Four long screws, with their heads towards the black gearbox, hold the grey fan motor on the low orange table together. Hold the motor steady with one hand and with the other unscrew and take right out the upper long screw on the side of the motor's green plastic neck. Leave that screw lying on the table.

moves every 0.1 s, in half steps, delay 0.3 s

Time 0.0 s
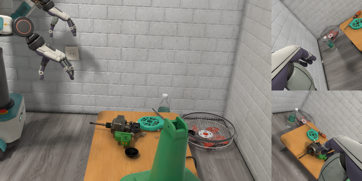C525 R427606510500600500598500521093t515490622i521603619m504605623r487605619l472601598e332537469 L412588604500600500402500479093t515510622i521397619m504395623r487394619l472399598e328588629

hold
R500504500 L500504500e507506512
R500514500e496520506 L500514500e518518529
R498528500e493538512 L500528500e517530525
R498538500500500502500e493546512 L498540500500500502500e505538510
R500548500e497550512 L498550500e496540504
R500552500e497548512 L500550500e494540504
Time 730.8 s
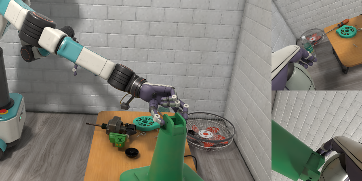C525 R530603427530528409595501531057t514511622i523584623m505583623r492529571l482531563e421555483 L441633589500594466402494483088t515504622i521402620m504401623r487400619l472402601e356625643

R500500500r500501503l500501502
Rr500501502l500501502
hold
hold
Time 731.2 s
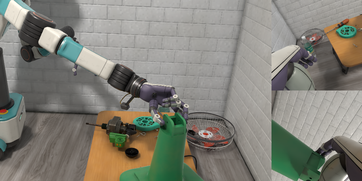C525 R530603427530528409595501531057t514511622i523583623m506583623r492531576l482532569e421555483 L441633589500594466402494483088t515504622i521402620m504401623r487400619l472402601e356625643

Rt501501500
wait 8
R498496506t500496500i500503500m500503500
R493494514t500493500i500506500m500507500
R491490526t500490500i500509499m500510500
R488486537t500489500i500510498m500511500e481478481
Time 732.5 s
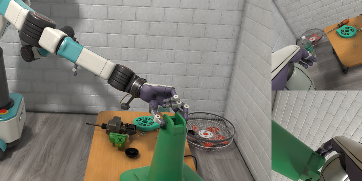C525 R530603427530528409595501531056t515513622i523583623m506583623r492531578l481533570e421555483 L441633589500594466402495483088t515504622i521402620m504401623r487400619l472402601e356625643

R486484545t500489500i500510498m500511500e479474481
R482484545t500489500i500510497m500511500
R482488545502502498500t500491500i500508498m500509500
R480488545506502494500
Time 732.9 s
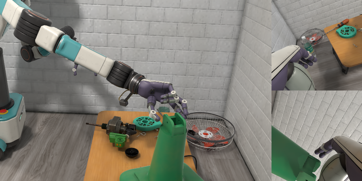C525 R529602433530528409595501531075t515503622i524592622m506593623r492531578l481533570e418552480 L441633589500594466402494483088t515504622i521402620m504401623r487400619l472402601e356625643

R470492538513504491500
R460498530519508487500
R456502528525510483500
R452504528527510481500
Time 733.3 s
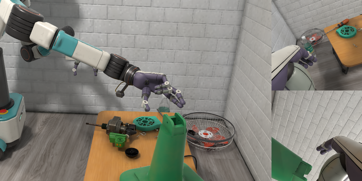C525 R524599443530529409595498531093t515491622i524603619m506605623r492531578l481533570e413549476 L441633589500594466402494483088t515504622i521402620m504401623r487400619l472402601e356625643

R451504525527510479500
R451504525529510480500
R453504526529510482500
R453504524527510481500
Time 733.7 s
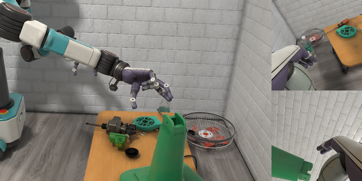C525 R515600449528541413596482522093t515490622i524603619m506605623r492531578l481533570e405547471 L441633589500594466402494483088t515504622i521402620m504401623r487400619l472402601e356625643

R451506523527510479500
R451506525529510480500
R451506525529510482500
R451506525527510481500
